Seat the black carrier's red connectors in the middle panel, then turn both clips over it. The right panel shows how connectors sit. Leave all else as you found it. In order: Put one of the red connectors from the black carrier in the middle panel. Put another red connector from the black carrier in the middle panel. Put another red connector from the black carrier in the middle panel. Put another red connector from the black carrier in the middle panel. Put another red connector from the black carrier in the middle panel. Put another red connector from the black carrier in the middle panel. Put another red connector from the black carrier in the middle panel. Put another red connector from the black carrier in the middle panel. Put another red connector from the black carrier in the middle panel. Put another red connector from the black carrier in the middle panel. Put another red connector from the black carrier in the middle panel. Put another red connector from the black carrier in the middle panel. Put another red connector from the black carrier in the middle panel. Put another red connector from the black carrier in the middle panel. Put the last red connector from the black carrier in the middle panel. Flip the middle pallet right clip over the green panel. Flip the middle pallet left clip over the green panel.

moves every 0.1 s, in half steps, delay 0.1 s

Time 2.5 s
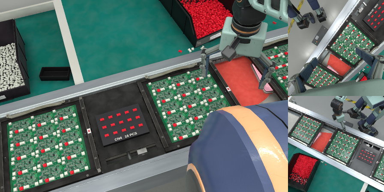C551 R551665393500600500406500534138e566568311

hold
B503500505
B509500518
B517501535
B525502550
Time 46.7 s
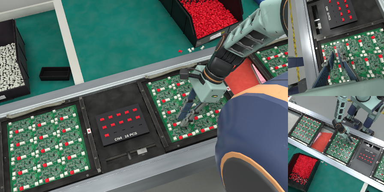C551 R520709394459591488470500596018e562577350

R477474496
R457472490
R439480487
R422490485
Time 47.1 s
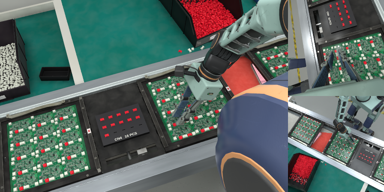C551 R513705393459591488471500596022e559575346

R409496482
R408500481
R406500480500500500500
R409500482
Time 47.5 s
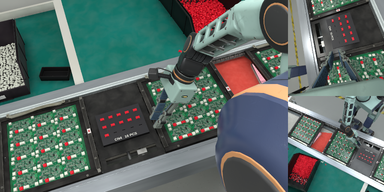C551 R494704390460591487470500596022e549577345

R408500481
R408500481
R409500482
R417500484500500500500
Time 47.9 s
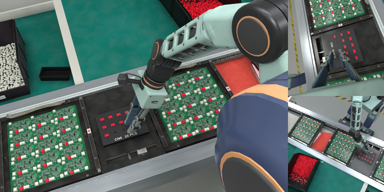C551 R474704386460591487470500595022e539581344

R434502487
R451504489502500501500
R465506492
R481506497
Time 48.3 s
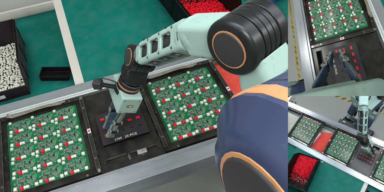C551 R460705383461591488470500595022e533584343

R491506500
hold
hold
hold
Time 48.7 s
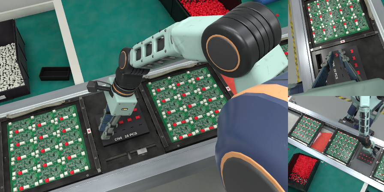C551 R458706383460591488470500595022e532585343

hold
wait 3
R501508498500500500492
R501514498
R501514498
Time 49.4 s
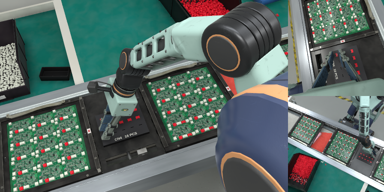C551 R459707383460591488470500595015e532585344

R501508498
hold
hold
R499500502500500500492
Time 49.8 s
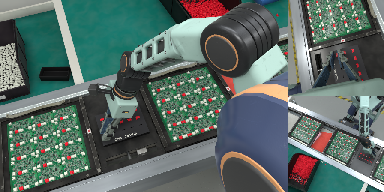C551 R459708383460591488470500595014e532585344

hold
R500500500
hold
hold
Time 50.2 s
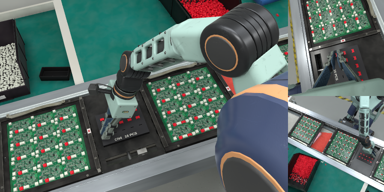C551 R459708383460591488470500595008e532586344

hold
R500492500
R502484501
R511484501
R525488504
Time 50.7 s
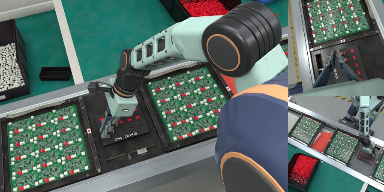C551 R460706383460591488470500595008e533584343

R549490511499500502500
R568492517
R587496520498500504500
R598498521
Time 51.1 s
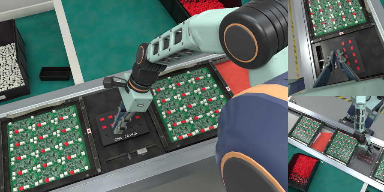C551 R474704386458590488471499596008e542580345

R601500523498500504500
R603500524498500504500
R604502523
R604500523498500504500
